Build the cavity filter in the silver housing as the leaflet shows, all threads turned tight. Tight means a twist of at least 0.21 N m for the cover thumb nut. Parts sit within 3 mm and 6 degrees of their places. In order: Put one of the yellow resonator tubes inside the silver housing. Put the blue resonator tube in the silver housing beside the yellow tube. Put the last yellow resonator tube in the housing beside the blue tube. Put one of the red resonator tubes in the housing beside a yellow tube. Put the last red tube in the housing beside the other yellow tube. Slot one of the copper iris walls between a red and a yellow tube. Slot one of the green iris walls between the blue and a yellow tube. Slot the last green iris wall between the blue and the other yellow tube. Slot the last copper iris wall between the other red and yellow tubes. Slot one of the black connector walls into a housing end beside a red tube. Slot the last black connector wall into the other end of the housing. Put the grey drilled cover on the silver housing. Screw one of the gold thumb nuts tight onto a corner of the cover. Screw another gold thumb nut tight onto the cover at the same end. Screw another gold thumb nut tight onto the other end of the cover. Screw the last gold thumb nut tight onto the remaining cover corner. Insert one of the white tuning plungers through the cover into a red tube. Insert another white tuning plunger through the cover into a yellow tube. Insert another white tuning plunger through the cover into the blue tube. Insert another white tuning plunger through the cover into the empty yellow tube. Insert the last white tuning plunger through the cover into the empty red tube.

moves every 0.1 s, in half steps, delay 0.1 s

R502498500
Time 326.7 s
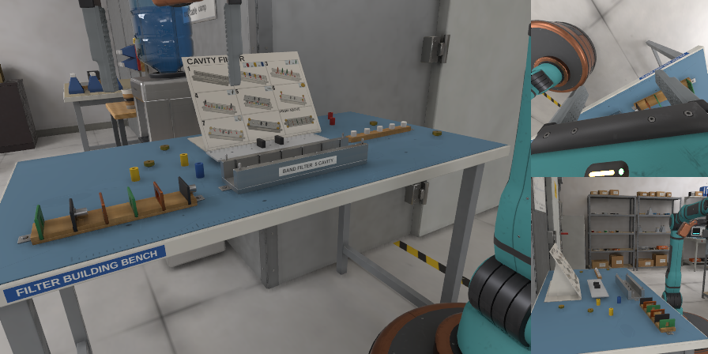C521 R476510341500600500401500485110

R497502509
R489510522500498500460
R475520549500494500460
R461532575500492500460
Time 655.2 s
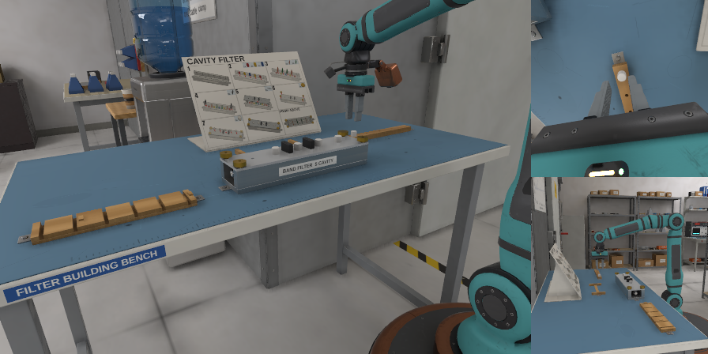C521 R566558516500600500453500588029

R504516501
hold
hold
hold
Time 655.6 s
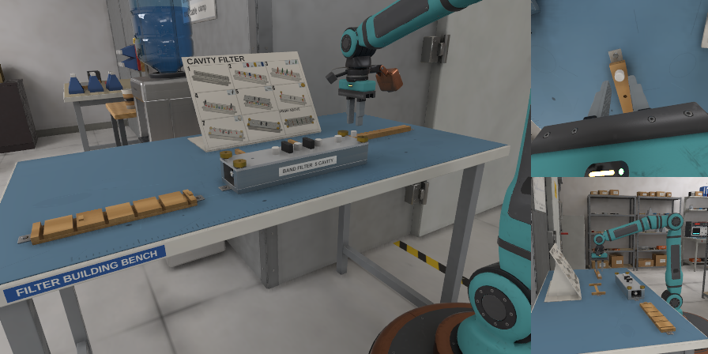C521 R567561517500600500453500588029

R500508498
R500520498
R500532500
R500534500
R500528498
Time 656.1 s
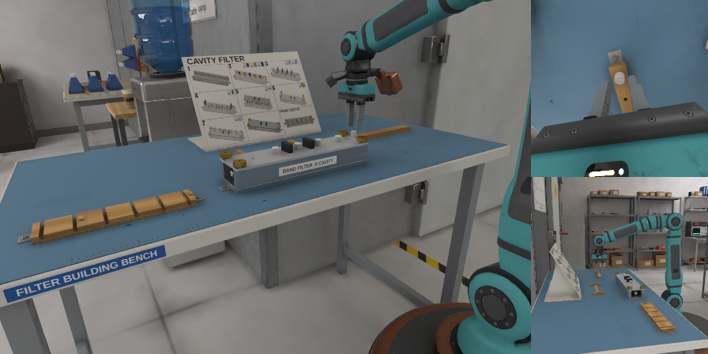C521 R567564517500600500453500588029

R502518498
R502508498
hold
hold
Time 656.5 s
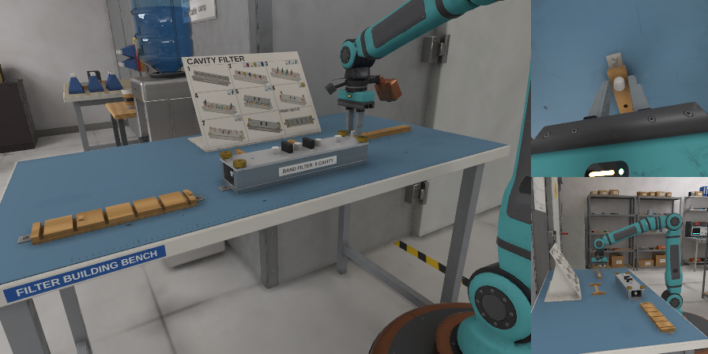C521 R567568517500600500453500588029

R500498498500500500471
hold
hold
hold
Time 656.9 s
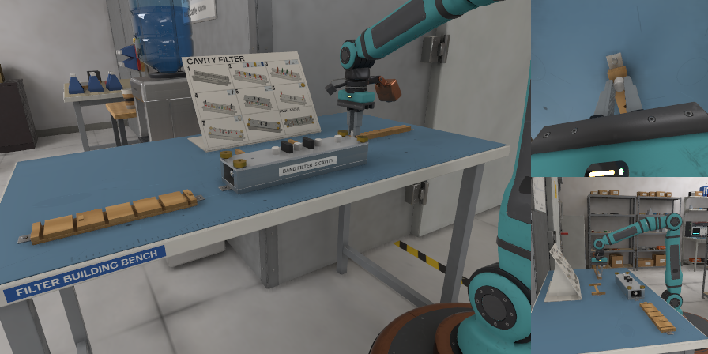C521 R567569517500600500453500588016

R502494500
R502480498
R497460494
R478438475
R456428450
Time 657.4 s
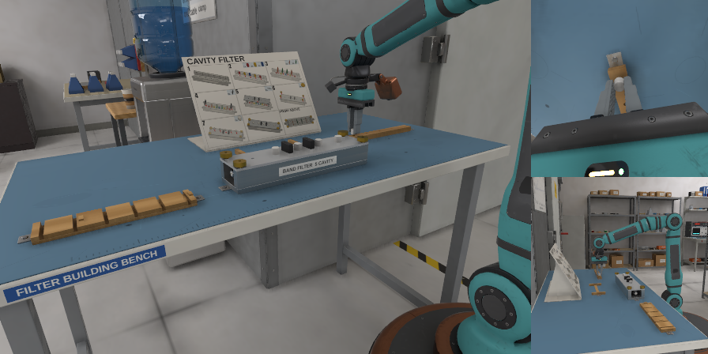C521 R567566517500600500453500588016

R433434426
R421450411
R412468405
R409478401
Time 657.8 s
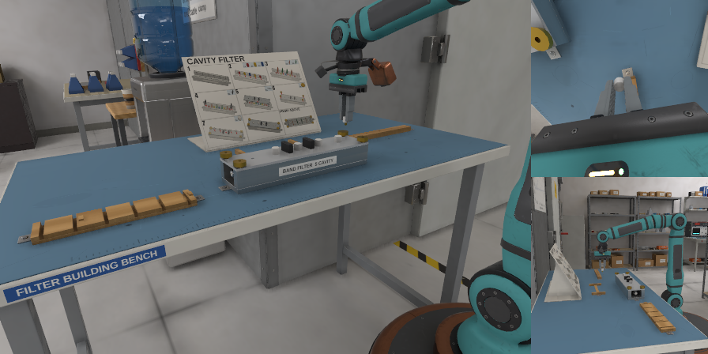C521 R556554506501600501453500588016

R407482399
R409484399
R407484399
R407484399
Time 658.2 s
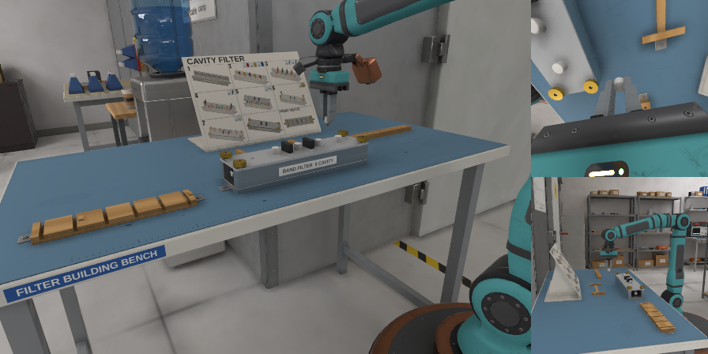C521 R539551488501600501453500588016

R407484399
R409484399
R409484399
R407484399
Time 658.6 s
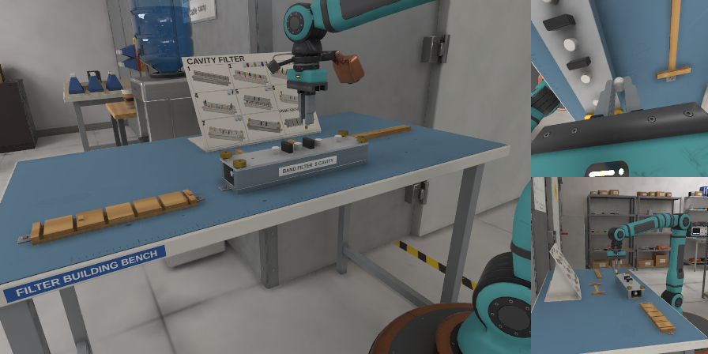C521 R523548470501600501453500588016

R407486399
R407488399
R409496401
R416508408
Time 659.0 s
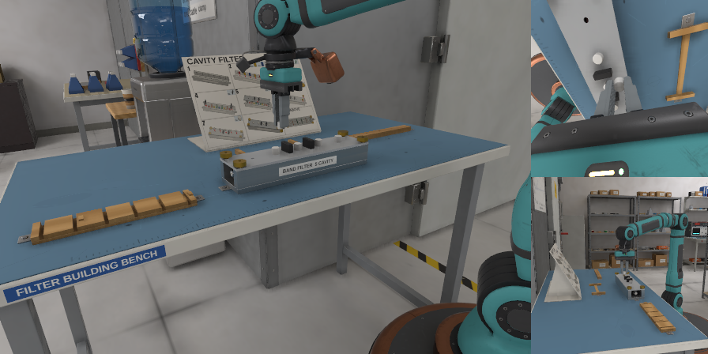C521 R506546452501600501453500588016

R431526424
R451538445
R471540468
R487534484
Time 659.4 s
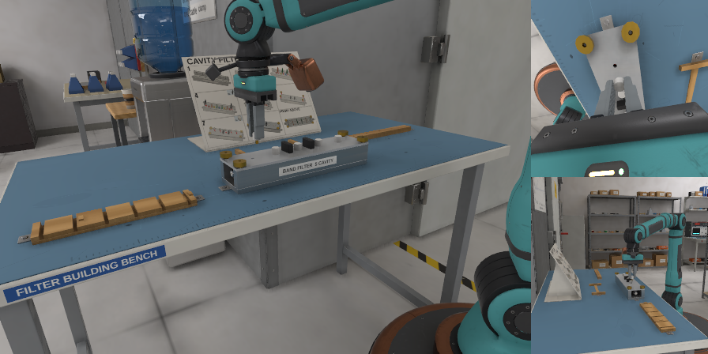C521 R493549438501600500453500588016

R497520494
hold
hold
hold
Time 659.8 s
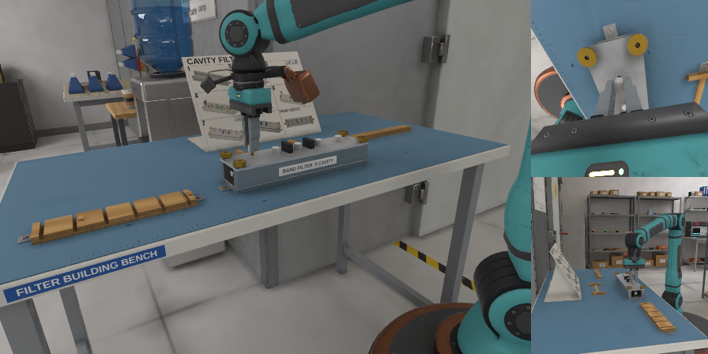C521 R491554437500600500453500588016

R502498498
R502502498
R502506498
R502508500
R502510500
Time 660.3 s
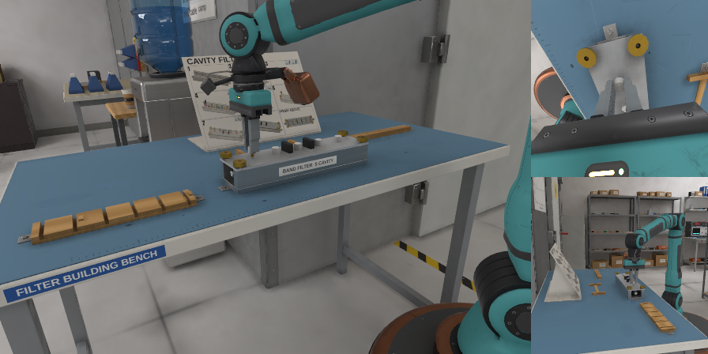C521 R491555436500600500453500588016

R504510499
R504510497
R502512498
R502508498
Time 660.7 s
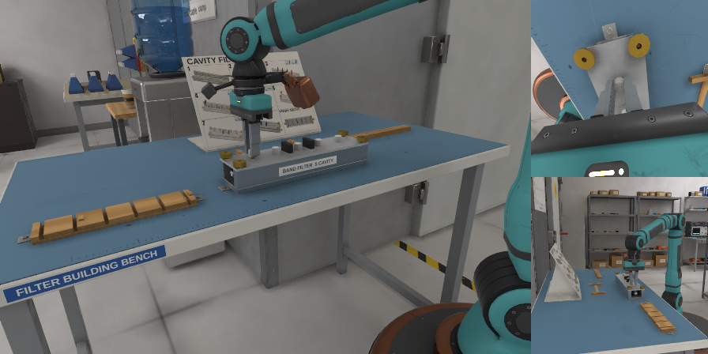C521 R491557437500600500453500588016

R502504498
hold
hold
R502500500500500500513
hold
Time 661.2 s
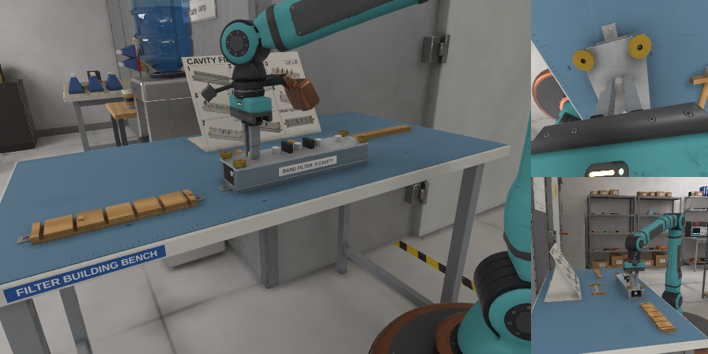C521 R491558436500600500453500588016

hold
hold
R502490498
R502478498
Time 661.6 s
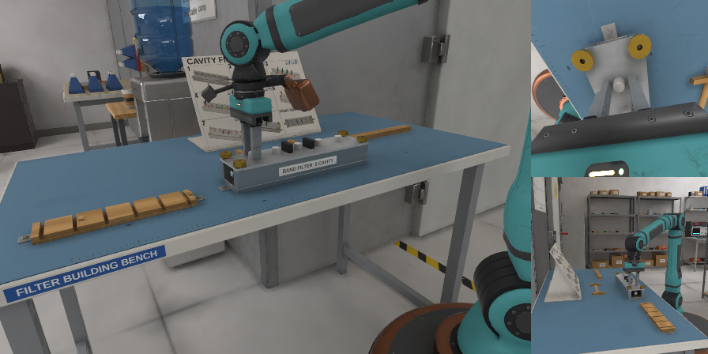C521 R491559437500600500453500588029

R506456497
R513430494
R525410490
R536398486
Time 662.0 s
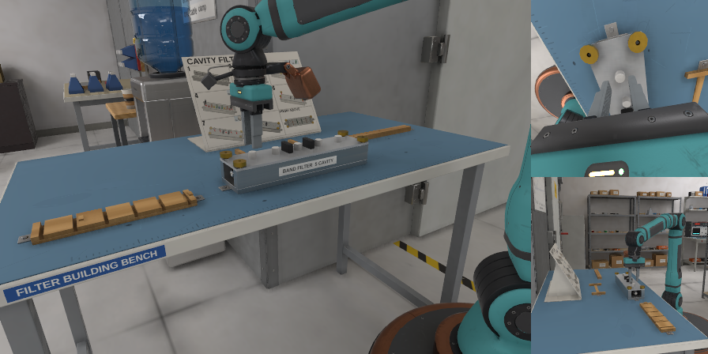C521 R492550436500600500453500588029

R544400483500500500531
R547406480
R545420481
R540434483
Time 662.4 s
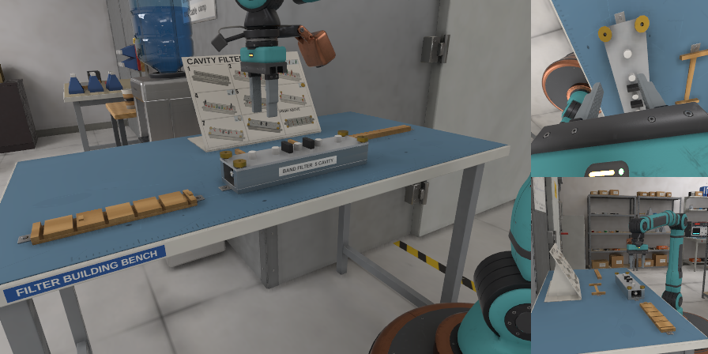C521 R499533433500600500453500588060

R532456487
R523478490
R515494494
hold
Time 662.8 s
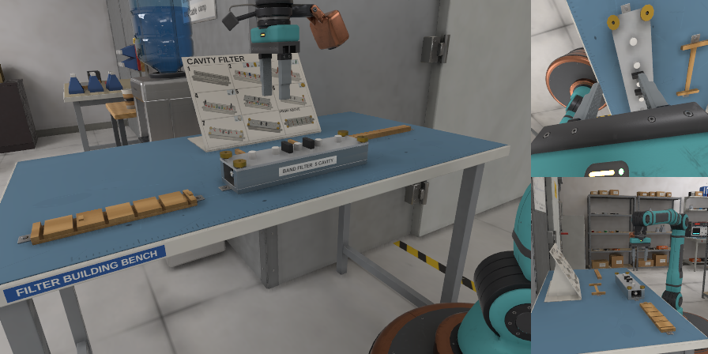C521 R504526431500600500453500588060

hold
hold
hold
hold
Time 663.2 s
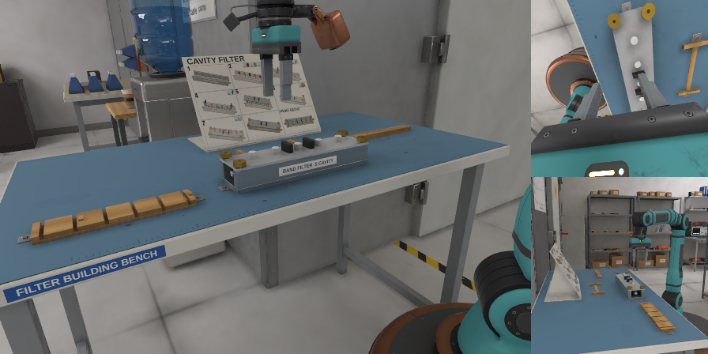C521 R505526431500600500453500588060

hold
hold
hold
hold
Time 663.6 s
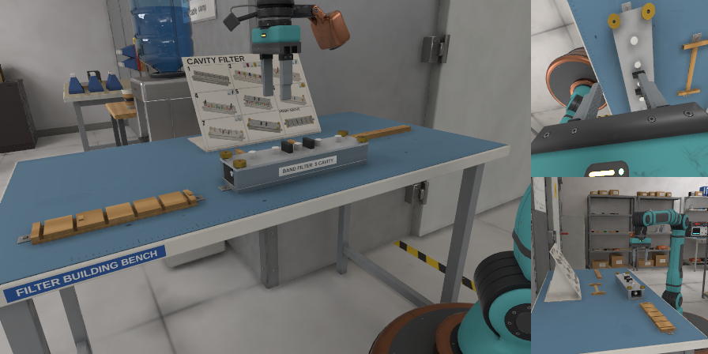C521 R505526431500600500453500588060

done
